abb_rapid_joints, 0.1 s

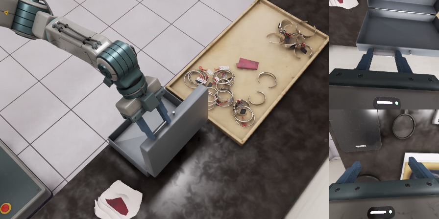R joints 44 0 61 0 -105 0, 724 -240 170, 0 0 -100, 0 100 0, 110. L joints 20 41 90 40 -75 1, 660 523 242, 56 1 -83, -2 100 0, 50. Torso joints 863. Camera 918 251 1029, -31 36 -88, 74 67 1
T_ROB_R: MoveAbsJ [43.5,0.0,61.2,0.0,-104.6,0.0], vmax, fine, tool0;
T_ROB_R: g_MoveTo 110.0;
T_ROB_L: MoveAbsJ [19.9,40.7,90.1,40.0,-75.4,1.2], vmax, fine, tool0;
T_ROB_L: g_MoveTo 49.9;
Set_torso [863.3];

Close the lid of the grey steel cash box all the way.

T_ROB_R: MoveAbsJ [43.6,-0.1,60.9,-0.1,-104.4,0.0], vmax, fine, tool0;
T_ROB_L: MoveAbsJ [5.5,49.8,99.8,45.2,-64.4,9.6], vmax, fine, tool0;
T_ROB_L: g_MoveTo 43.8;
